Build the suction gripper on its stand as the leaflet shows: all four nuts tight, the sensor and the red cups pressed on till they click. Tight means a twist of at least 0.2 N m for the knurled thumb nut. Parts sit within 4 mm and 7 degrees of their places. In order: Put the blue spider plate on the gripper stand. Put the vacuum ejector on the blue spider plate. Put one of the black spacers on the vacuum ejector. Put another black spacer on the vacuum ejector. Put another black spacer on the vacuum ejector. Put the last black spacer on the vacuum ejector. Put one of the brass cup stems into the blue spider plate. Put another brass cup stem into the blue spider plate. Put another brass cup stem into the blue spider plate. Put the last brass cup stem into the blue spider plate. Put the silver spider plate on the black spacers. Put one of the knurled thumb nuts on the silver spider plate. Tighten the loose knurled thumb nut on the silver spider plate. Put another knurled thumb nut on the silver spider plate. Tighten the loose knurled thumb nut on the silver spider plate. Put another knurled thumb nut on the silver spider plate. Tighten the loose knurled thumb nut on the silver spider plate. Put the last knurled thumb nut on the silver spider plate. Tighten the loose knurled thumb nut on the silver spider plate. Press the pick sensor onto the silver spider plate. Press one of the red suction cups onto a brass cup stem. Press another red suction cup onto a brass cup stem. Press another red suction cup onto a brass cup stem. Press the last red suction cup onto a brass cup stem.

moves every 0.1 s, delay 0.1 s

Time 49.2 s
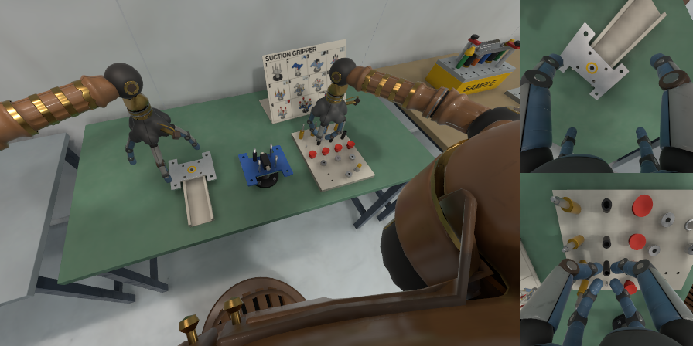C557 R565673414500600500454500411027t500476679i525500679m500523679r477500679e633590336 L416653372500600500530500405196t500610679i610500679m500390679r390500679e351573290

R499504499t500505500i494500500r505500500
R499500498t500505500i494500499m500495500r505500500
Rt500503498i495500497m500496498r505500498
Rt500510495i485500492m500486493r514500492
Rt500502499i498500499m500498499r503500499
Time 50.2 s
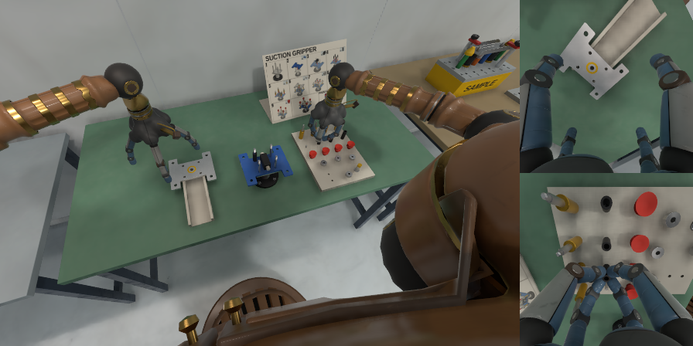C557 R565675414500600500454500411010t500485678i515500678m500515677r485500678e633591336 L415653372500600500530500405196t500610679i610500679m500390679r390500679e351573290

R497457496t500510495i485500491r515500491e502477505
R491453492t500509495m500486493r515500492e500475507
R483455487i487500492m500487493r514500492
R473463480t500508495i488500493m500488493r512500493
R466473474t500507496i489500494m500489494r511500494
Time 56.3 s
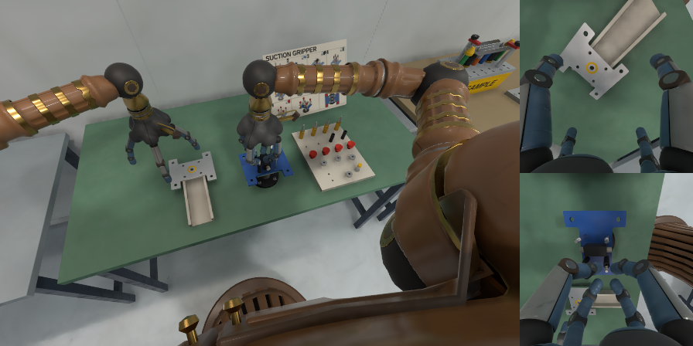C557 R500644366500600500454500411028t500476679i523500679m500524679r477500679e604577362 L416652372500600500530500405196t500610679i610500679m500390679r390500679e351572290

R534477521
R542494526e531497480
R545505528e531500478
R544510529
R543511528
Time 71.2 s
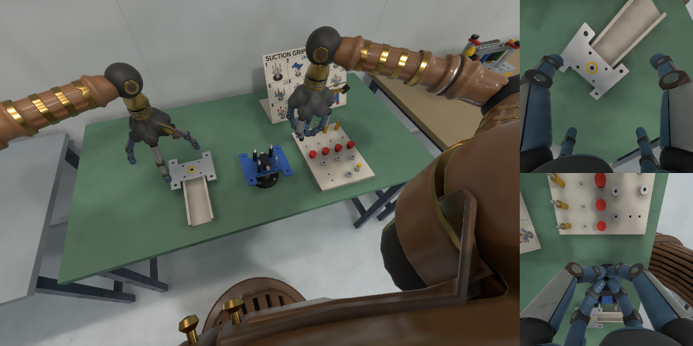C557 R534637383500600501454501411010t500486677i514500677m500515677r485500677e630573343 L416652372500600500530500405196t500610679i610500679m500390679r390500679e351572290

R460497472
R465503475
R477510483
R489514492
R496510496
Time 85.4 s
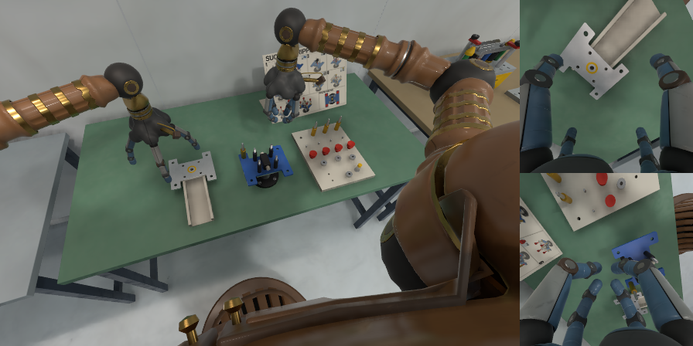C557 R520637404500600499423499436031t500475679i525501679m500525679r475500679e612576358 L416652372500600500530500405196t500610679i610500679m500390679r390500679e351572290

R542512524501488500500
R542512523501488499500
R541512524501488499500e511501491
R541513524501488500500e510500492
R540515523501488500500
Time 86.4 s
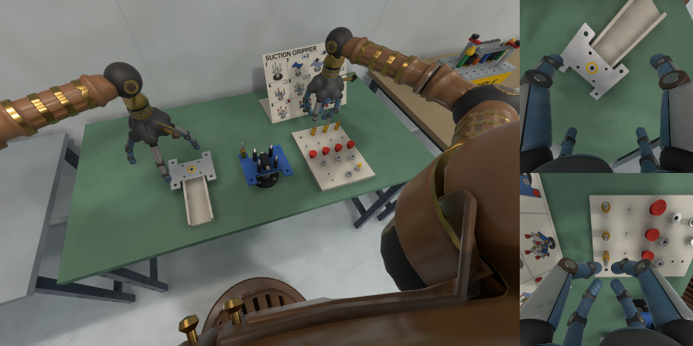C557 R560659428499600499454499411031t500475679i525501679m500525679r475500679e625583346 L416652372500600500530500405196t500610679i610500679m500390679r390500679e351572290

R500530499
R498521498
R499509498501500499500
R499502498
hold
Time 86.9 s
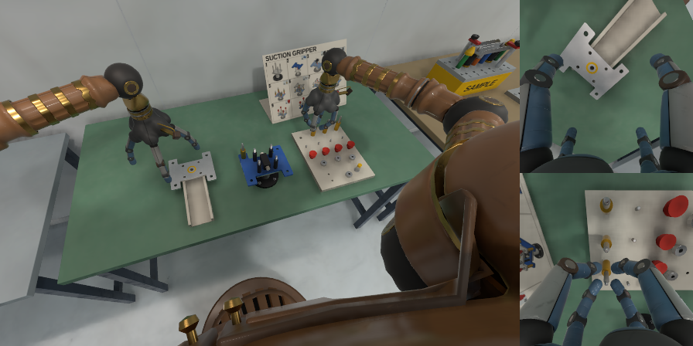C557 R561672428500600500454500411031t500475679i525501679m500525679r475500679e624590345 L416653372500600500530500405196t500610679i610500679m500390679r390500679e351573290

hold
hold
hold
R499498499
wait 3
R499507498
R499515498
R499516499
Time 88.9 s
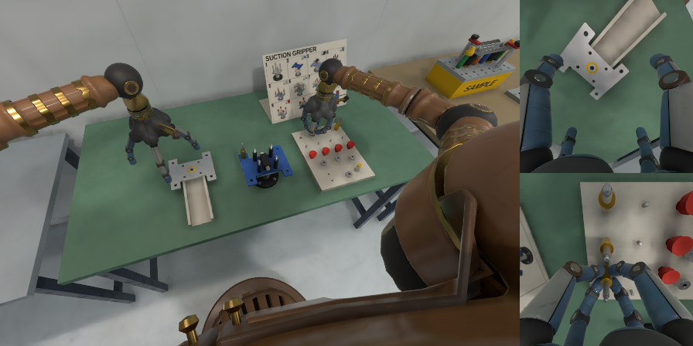C557 R560680428500600500454500411015t500483678i518500678m500517678r483500678e622595345 L416653372500600500530500405196t500610679i610500679m500390679r390500679e351573290

R500475498t500511494i483500490m500484491r518499489e501487504
R500462498t500512493i481500489m500482490r520499488e503480504
R498453497t500513493i479500488m500481489r521499487e502478505
R493450492i480500488e502475505
R486452485500501500500m500482489
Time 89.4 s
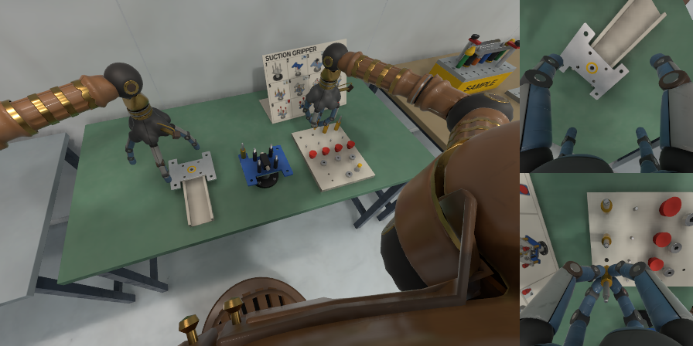C557 R560665428500600500454501411014t500483678i518500678m500517677r484500678e625587345 L416652372500600500530500405196t500610679i610500679m500390679r390500679e351572290

R478459476499506500500
R471469469499512500500m500483490r520500488
R466480464499513500500t500512493i481500489e495496505
R463487462499512501500e495498505
R462490461499512501500e492501507
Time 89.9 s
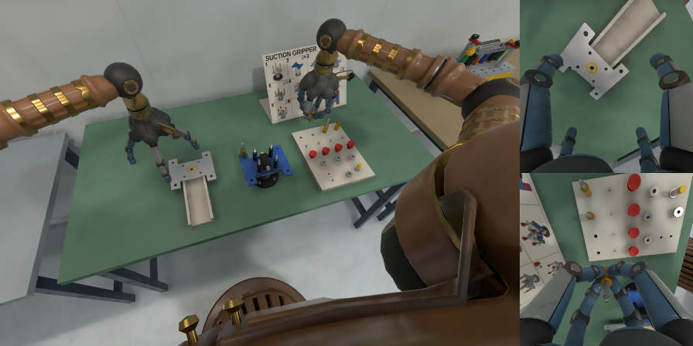C557 R548646415501600501442501419014t500483678i518500678m500517677r484500678e627579346 L416652372500600500530500405196t500610679i610500679m500390679r390500679e351572290

R462491460499512500500i482500489m500484490r519499488e490502509
R462491459499512500500
R463491460499512500500
R463491460499512501500
R462491460499512501500e481501515
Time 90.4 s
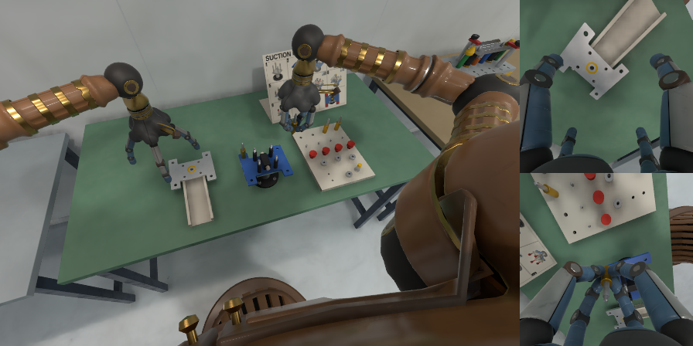C557 R528641394501600501425501434014t500483678i518500678m500517677r484500678e622579350 L416652372500600500530500405196t500610679i610500679m500390679r390500679e351572290

R462491460499511500500e477498518
R463491460499511500500e472501519
R463491460499512501500e470500519
R463491460499512501500
R463496461499513500500i481500489r520499488
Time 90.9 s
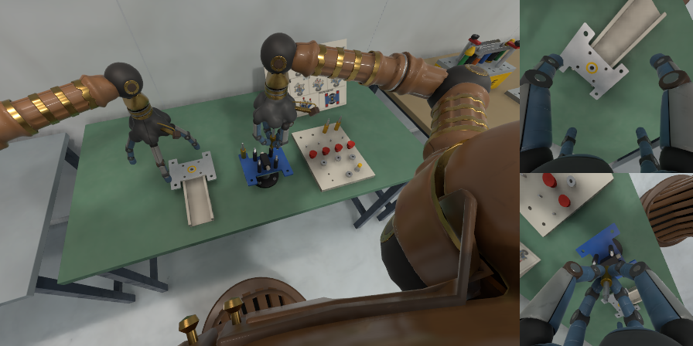C557 R508636372500600501412501453014t500483678i518500678m500517677r484500678e610578358 L416652372500600500530500405196t500610679i610500679m500390679r390500679e351572290

R465504463499512500500
R474519472499508501500
R484532482e484519503
R494538491
R499538497
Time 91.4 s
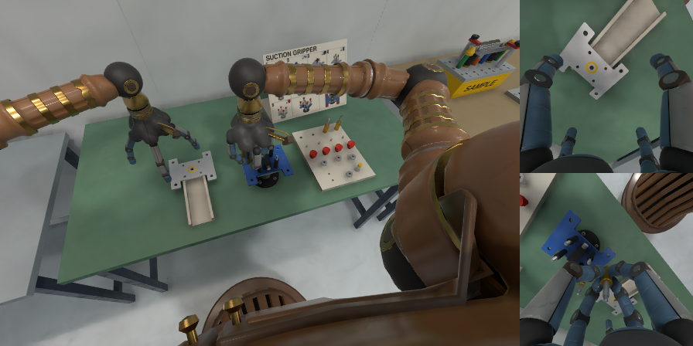C557 R492643356500600500405501469014t500483678i518500678m500517677r484500678e595583366 L416652372500600500530500405196t500610679i610500679m500390679r390500679e351572290

R501531499
R501522499500501500500
R500511498
R500502499
hold
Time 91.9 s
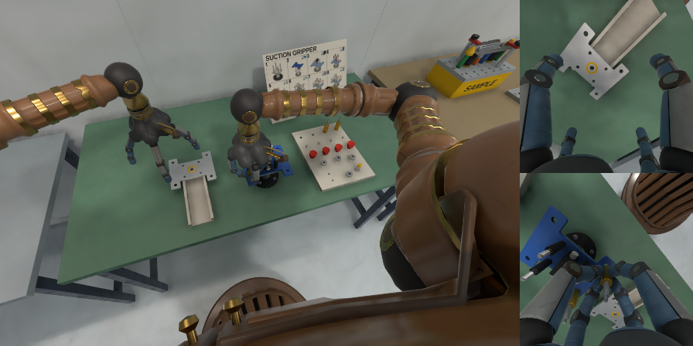C557 R492658355500600500405500470014t500483678i518500678m500517677r484500678e595592363 L416652372500600500530500405196t500610679i610500679m500390679r390500679e351572290

hold
hold
Rm500485492
hold
R501500499
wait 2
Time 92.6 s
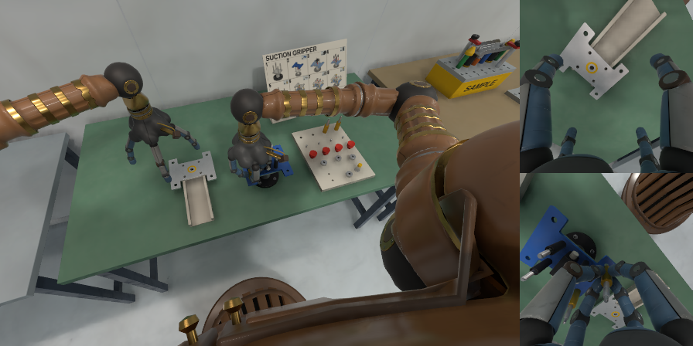C557 R492658355500600500405500470014t500483678i518500678m500517677r484500678e596592363 L416652372500600500530500405196t500610679i610500679m500390679r390500679e351572290

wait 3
R500501499
R500503499
R500504499
R500504500
R500504499
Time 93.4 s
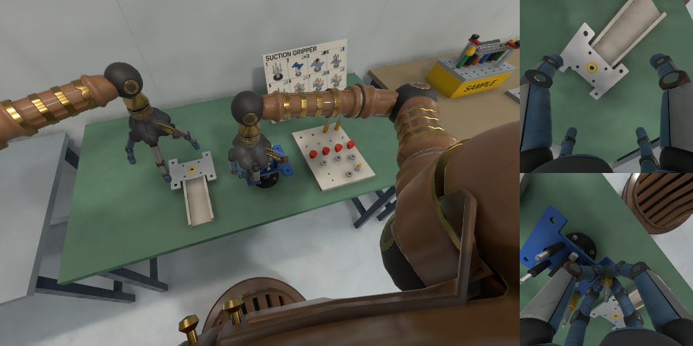C557 R492660356500600500405500470014t500483678i518500678m500517677r484500678e596593363 L416652372500600500530500405196t500610679i610500679m500390679r390500679e351572290

R500504498
R500504499
R500504499
R500503499
hold
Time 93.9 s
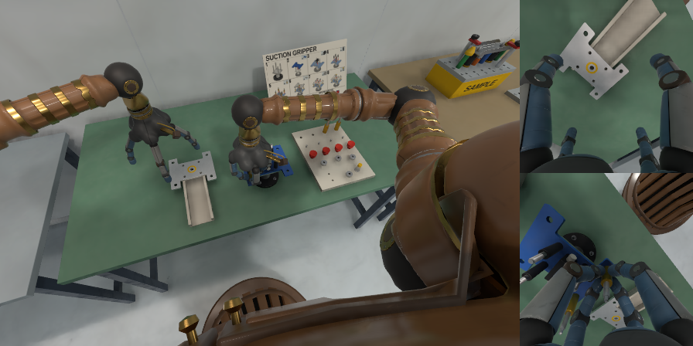C557 R492663356500600500405500470014t500483678i518500678m500517677r484500678e596595362 L416652372500600500530500405196t500610679i610500679m500390679r390500679e351572290

hold
R501500499500498500500t500506497i490500495m500492496r510499494
R501500499500497500500t500499500i499500500m500499500r501500500
R500500499501498500500i501500500m500501500r499500500
R500499499t500499500i501500500m500501500r499500500
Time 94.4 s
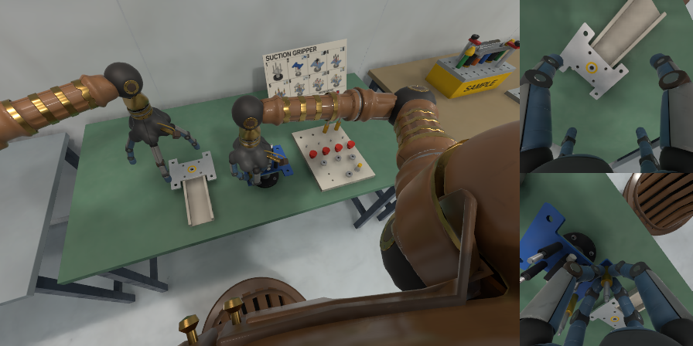C557 R492663356500600500405500468016t500483678i518500678m500518678r483500678e596595362 L416652372500600500530500405196t500610679i610500679m500390679r390500679e351572290

R500490499500499500500t500498499i502500499m500502499r498500499
R500478499t500497499i502500499m500503499r498500499e499487504
R500465499t500495500i506500500m500506500r493500500e498480506
R500456499t500495501i505500501m500505501e498477507
R502451499r495500501e498474507
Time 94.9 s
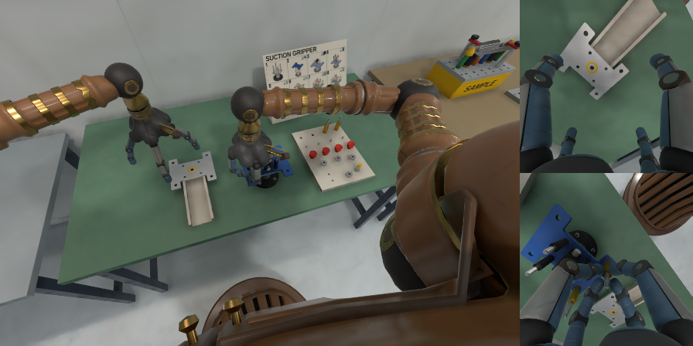C557 R492654356500600500406500466024t500478677i522500678m500522677r479500678e596590364 L416653372500600500530500405196t500610679i610500679m500390679r390500679e351573290

R504450502t500498501e501474505
R512456511500498500500m500501501e508474500
R522465520499495500500e519475494
R531480527499492500500e531471487
R536495532500490500500e533478483
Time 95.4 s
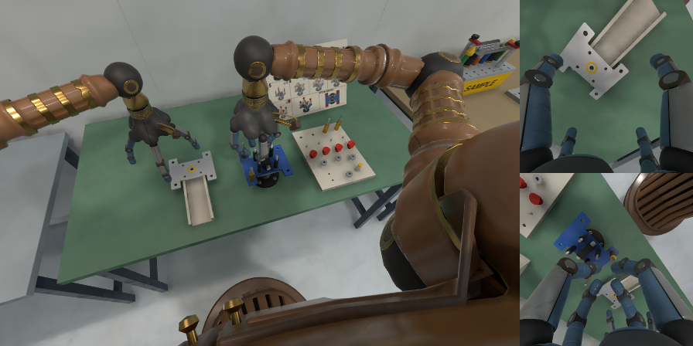C557 R498629361500600500407500463032t500474679i525500679m500526679r475500678e601574364 L416652372500600500530500405196t500610679i610500679m500390679r390500679e351572290

R538505533500490499500e531495482
R537509534500490500500e529506481
R536510534501491500500e525506482
R537511532501491499500e521506484
R536510532501491499500e519506485
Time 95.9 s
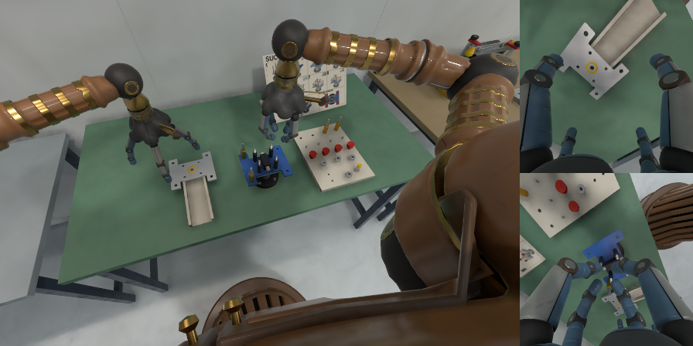C557 R517633379499600499416499446032t500474679i525500679m500526679r475500678e618571354 L416653372500600500530500405196t500610679i610500679m500390679r390500679e351573290

R536509532501491500500e516506486
R536510533501490500500e512504489
R536510533501490499500e510503491
R536509533501491499500e507502493
R536510532501491500500e507502493
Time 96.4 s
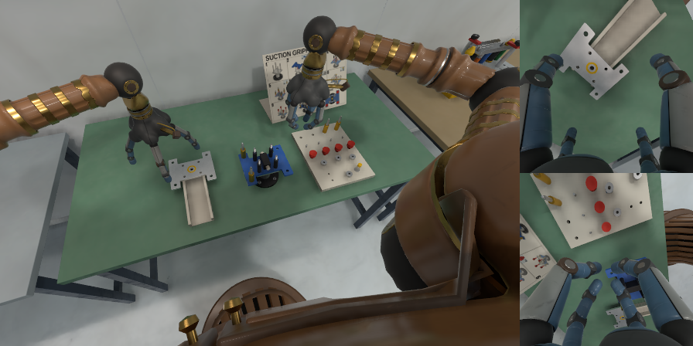C557 R538638398500600499428499431032t500474679i525500679m500526679r475500678e628573345 L416652372500600500530500405196t500610679i610500679m500390679r390500679e351572290

R536510532501491500500
R536510532501491499500
R535509533502491499500
R535510533502491499500e498501502
R534513532501490500500e495502505
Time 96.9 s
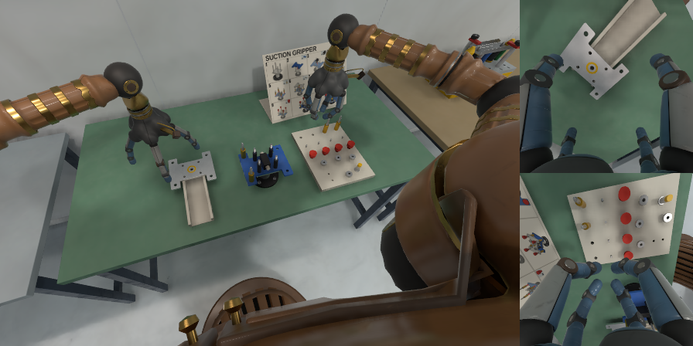C557 R558644417500600499441499419032t500474679i525500679m500526679r475500678e631575342 L416652372500600500530500405196t500610679i610500679m500390679r390500679e351572290

R532517529501490500500e493513505
R525526523501493499500e491521505
R517534515502496499500e492521504
R507537507e494520501
R501536502e492520503
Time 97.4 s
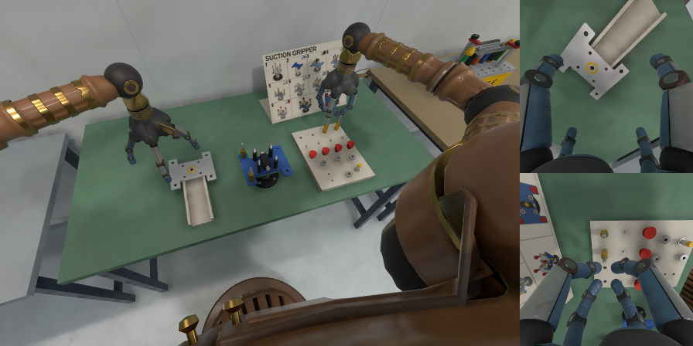C557 R574657432499600499454499411032t500474679i525500679m500526679r475500678e629582343 L415652372500600500530500405196t500610679i610500679m500390679r390500679e351572290

R498529500e492517503
R498521498e494513502
R499510498
hold
hold
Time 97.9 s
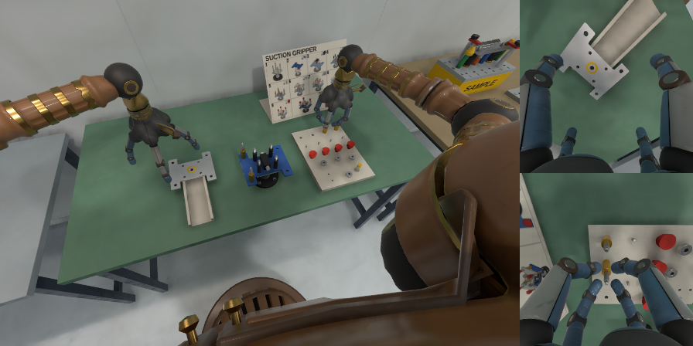C557 R575672433500600500454500411032t500474679i525500679m500526679r475500678e627589342 L415652372500600500530500405196t500610679i610500679m500390679r390500679e351572290

hold
R499499499
hold
hold
R498498498
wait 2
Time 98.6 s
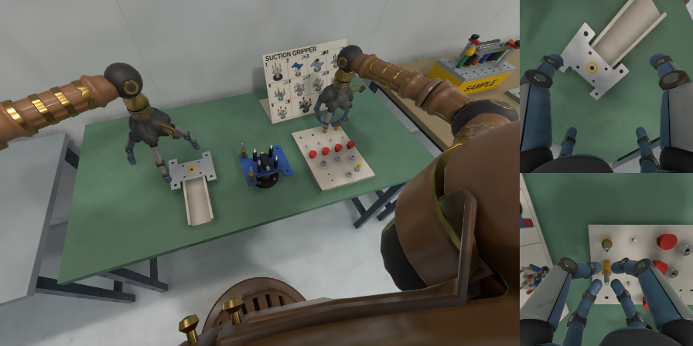C557 R575672433500600500454500411032t500474679i525500679m500526679r475500678e627590342 L415652372500600500530500405196t500610679i610500679m500390679r390500679e351572290

R500499499
R500500499
R499507499
R499514499
R500516498
R501513498t500503500i498500500m500497500r502500500
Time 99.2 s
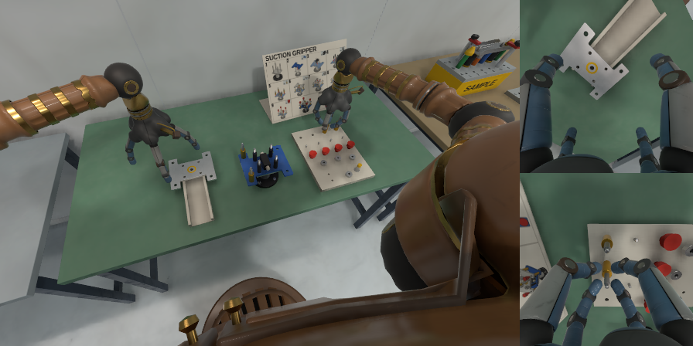C557 R574675433500600500454500411032t500474679i525500679m500526679r475500678e626592343 L416652372500600500530500405196t500610679i610500679m500390679r390500679e351572290

R500509498t500505500i496500500m500495500r504500500
R499504499t500505500i495500500m500495500
Rt500505500i495500500m500495500r504500500
Rt500504500i495500500m500495500r504500500
Rt500501499i499500499m500498499r501500499
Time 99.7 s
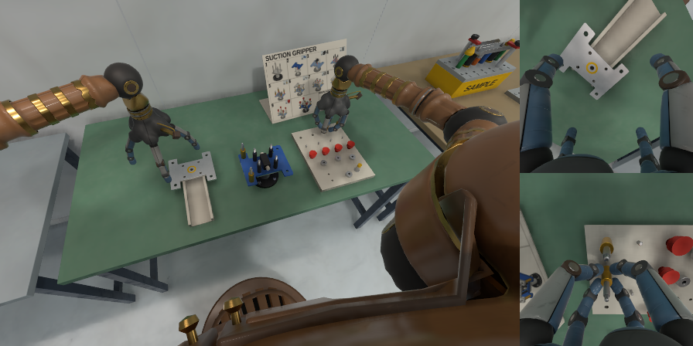C557 R574680433500600500454500411021t500480679i521500679m500521679r479500679e626594342 L415652372500600500530500405196t500610679i610500679m500390679r390500679e351572290

R500499499t500505497i492500496m500492495r507500496
Rt500509495i487500493m500487492r512500493
R499497499t500511494i485500491m500484491r515500492
R499487498t500512493i483500490m500482490r516500491
R500476498e501487504
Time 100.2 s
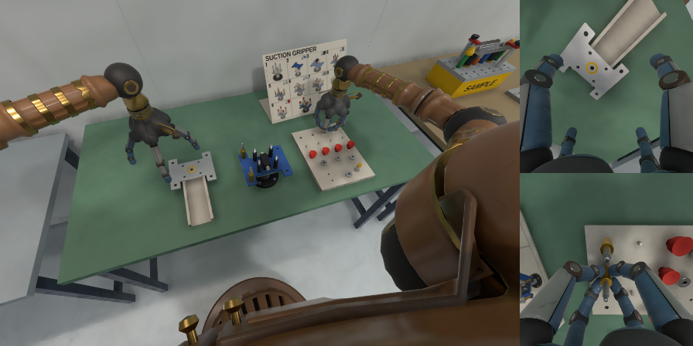C557 R575680433500600500454500411015t500483678i517500678m500517678r483500677e626594342 L415652372500600500530500405196t500610679i610500679m500390679r390500679e351572290

R500465498e502480505
R498456498t500513493i482500489m501481489r517500490e501479506
R493452495t500515491i479500487m501478487r520500488e502478504
R489453491499501500500t500516490i477500485m501476485r522500486e501478504
R481460486499506500500t500517489i476500484m501475484r523500485e498482506
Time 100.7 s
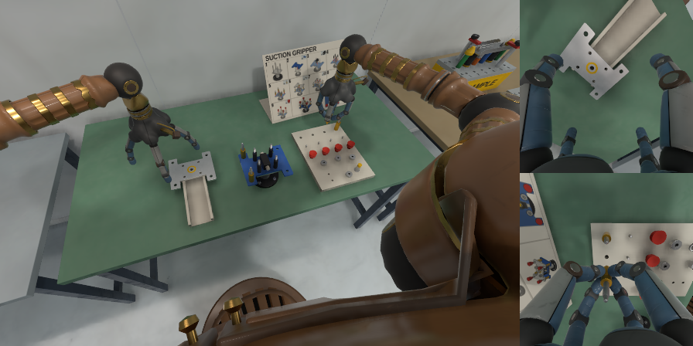C557 R573661432500600501454501411014t500483677i517500677m500517677r483500676e629584342 L415652372500600500530500405196t500610679i610500679m500390679r390500679e351572290

R474468482499511500500t500517490i476500485
R467477477499514500500
R462484474500516500500i475500484m501474484r524499485
R460489471500517500500e491502508
R459490470499516501500e489501510
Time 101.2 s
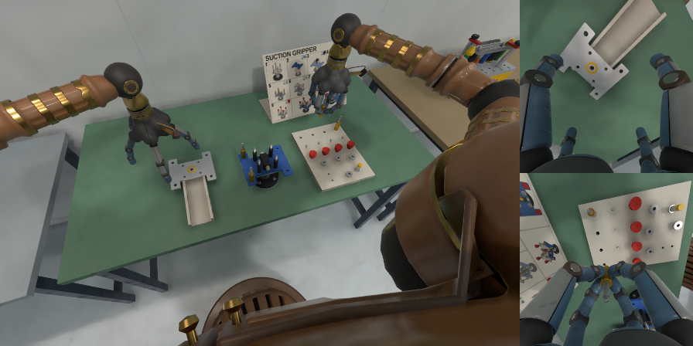C557 R559645422500600501436501423014t500483677i517500677m500517677r484500676e629578344 L415652372500600500530500405196t500610679i610500679m500390679r390500679e351572290

R458491470499516501500e487500512
R458492471499516501500i476500485m501476485r523500486e484501514
R458491471499515501500e482502515
R459492470499515500500e482502515
R460495471499516500500t500516490i477500486m501477485r522499486e479505516
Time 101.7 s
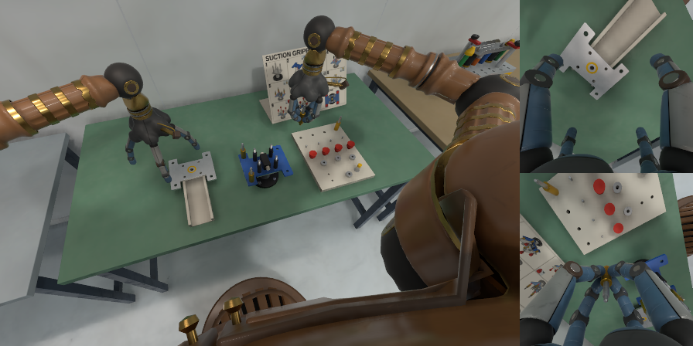C557 R536641406500600501416500446014t500483677i517500677m500517678r484500677e623578349 L416652372500600500530500405196t500610679i610500679m500390679r390500679e351572290

R462499473500516501500e478508515
R469510478500512501500e482512511
R478522484499508500500e485515508
R488531490e490519503
R494534495e495520499
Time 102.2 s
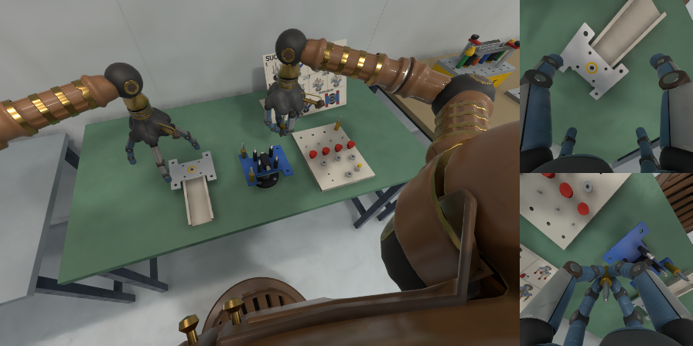C557 R518645394501600500405501469014t500483677i517500677m500517678r484500677e615583355 L416652372500600500530500405196t500610679i610500679m500390679r390500679e351572290

R498528498e497517498
R500520498e499512498
R500509499i478500486m501478486r521499486
R500502499
hold
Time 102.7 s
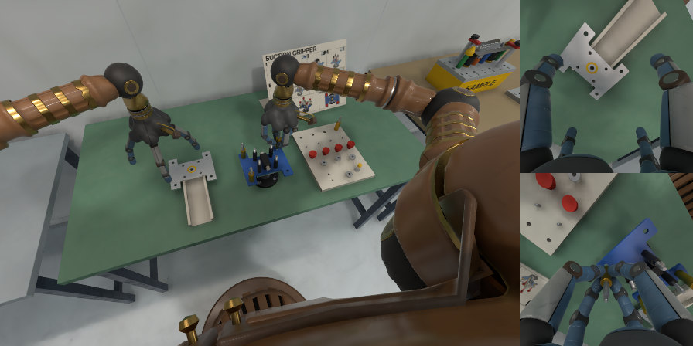C557 R517659393500600500405500469014t500483677i517500677m500517678r484500677e613590354 L416652372500600500530500405196t500610679i610500679m500390679r390500679e351572290

hold
hold
hold
R500498498
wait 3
R500499499
hold
R500500499
R500502499
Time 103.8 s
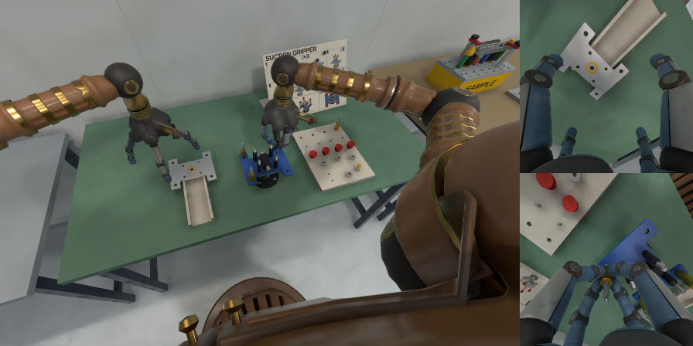C557 R517659393500600500405500469014t500483677i517500677m500517678r484500676e614590353 L416652372500600500530500405196t500610679i610500679m500390679r390500679e351572290

R500504499
R500504499
R500503498
R499503498
R499504499
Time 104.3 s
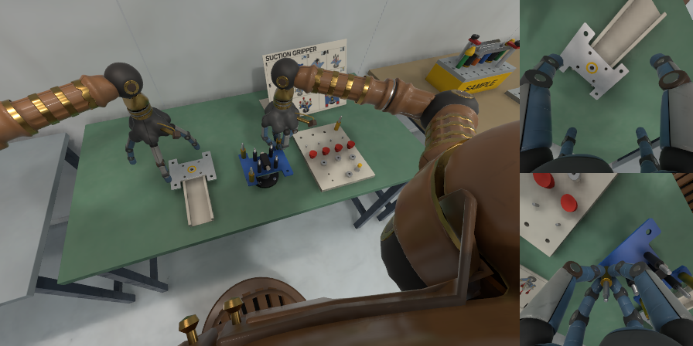C557 R517661393500600500405500469014t500483677i517500677m500517678r484500676e614592353 L416652372500600500530500405196t500610679i610500679m500390679r390500679e351572290

R500504499
R500503498
hold
hold
R500500499500498500500t500512493i482499490m501483490r517499490
